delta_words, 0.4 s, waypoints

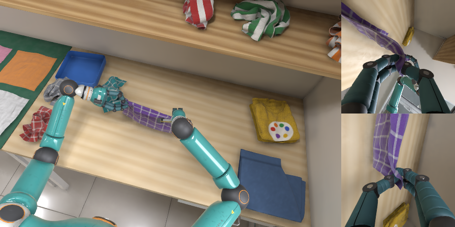R 76 874 536, -1 75 66, 0 -66 75, 0, tips 0 -5 143, 12 1 146, -12 1 145. L -147 869 591, 92 39 -1, 37 -87 33, 0, tips 0 2 141, 12 -5 145, -12 -2 144. Base. Camera 1842, 5 84 53, 100 -6 0

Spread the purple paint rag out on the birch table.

R left 9 down 44 near 49 tipnear 3t500524485i500478487m500480489 L left 11 down 43 near 49 tipaway 6 cw 11 tipleft 5t500481487i500519489m500515491 B500500500
